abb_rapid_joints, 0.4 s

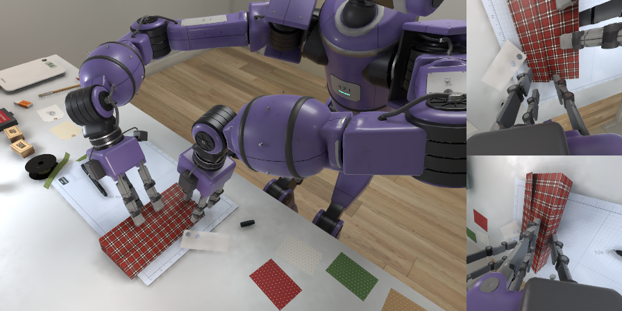R joints 94 72 -53 88 -75 76 -147, 662 -167 53, -1 43 -90, 2 -90 -43, 28. L joints 133 48 -98 103 -80 57 -98, 563 -95 50, 1 -25 -97, 4 -97 25, 39. Torso joints 270. Camera 882 270 632, -57 -47 -67, -66 75 4
T_ROB_R: MoveAbsJ [93.6,72.1,-53.4,88.3,-75.4,75.8,-146.9], vmax, fine, tool0;
T_ROB_R: g_MoveTo 28.1;
T_ROB_L: MoveAbsJ [133.1,48.0,-98.2,102.7,-79.9,56.6,-98.0], vmax, fine, tool0;
T_ROB_L: g_MoveTo 38.8;
Set_torso [269.8];

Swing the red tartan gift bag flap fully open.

T_ROB_R: MoveAbsJ [93.3,71.9,-53.8,88.5,-76.3,75.3,-146.6], vmax, fine, tool0;
T_ROB_R: g_MoveTo 26.3;
T_ROB_L: MoveAbsJ [133.0,47.9,-98.2,102.5,-79.9,56.6,-98.1], vmax, fine, tool0;
